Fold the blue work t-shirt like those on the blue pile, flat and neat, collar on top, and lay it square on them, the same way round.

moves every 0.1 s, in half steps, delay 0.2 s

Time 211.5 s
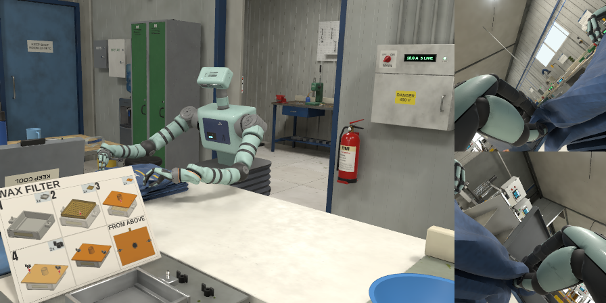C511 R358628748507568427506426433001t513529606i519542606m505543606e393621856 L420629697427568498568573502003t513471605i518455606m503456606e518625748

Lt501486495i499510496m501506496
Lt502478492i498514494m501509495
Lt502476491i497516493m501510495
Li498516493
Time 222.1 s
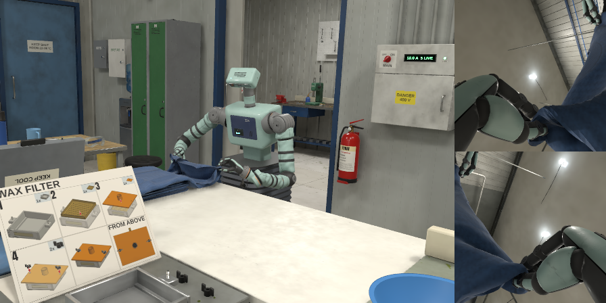C511 R433629835469505405555419477000t513530606i519542606m505543606e434628953 L494629781410505457529581448000t513470605i518457606m502459606e587656842

R505504503
hold
R502496501
hold
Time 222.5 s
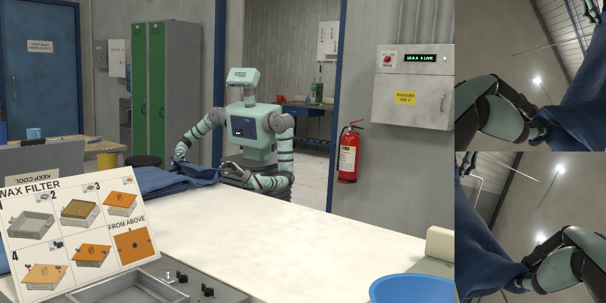C511 R434631836469502405557420480000t513530606i519542606m505543606e435629953 L495631782410501456527580446000t513470605i518457606m502459606e586656843

hold
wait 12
R505498504497500501500 L505500504499500502500
R507500508497500503500 L509502509497500503500
R512504512496500505500 L512504512494500504500
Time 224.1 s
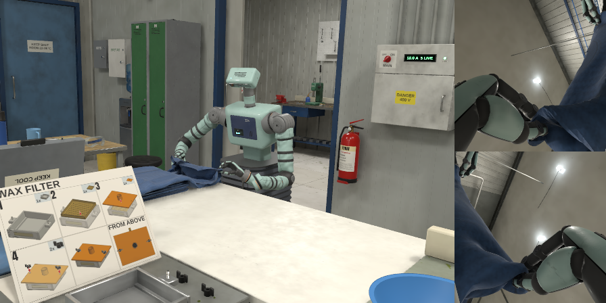C511 R434631836469501405557420480000t513530606i519542606m505543606e435629953 L495631782410501456527580446000t513470605i518457606m502459606e586656843

R515504516493500506500 L515504516493500506500
R516506518490500508500 L518506519492502507500
R518508519490500508500 L518508519491502509500
R516508518491500509500e504502502 L516508518491500509500
